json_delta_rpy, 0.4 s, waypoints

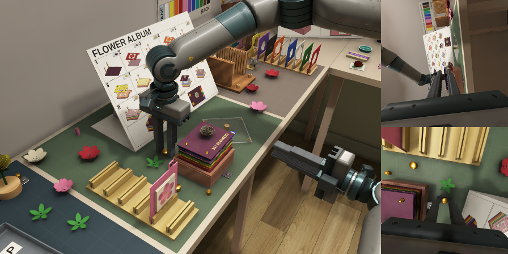R 707 -44 16, 0 0 -100, 100 1 0, 28. L 430 -147 79, 100 -9 0, 0 0 -100, 16. Base. Camera 258 531 631, 44 -68 -59, -83 -56 2

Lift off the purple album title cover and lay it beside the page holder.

{"right": {"position": {"x": -0.4, "y": -0.5, "z": 68.2}, "rotation": {"roll": 0.0, "pitch": -0.1, "yaw": 0.1}}, "left": {"position": {"x": 0.0, "y": 0.1, "z": 0.1}}, "base": {"forward": -0.1, "left": 0.1, "turn_left": 0.0}}
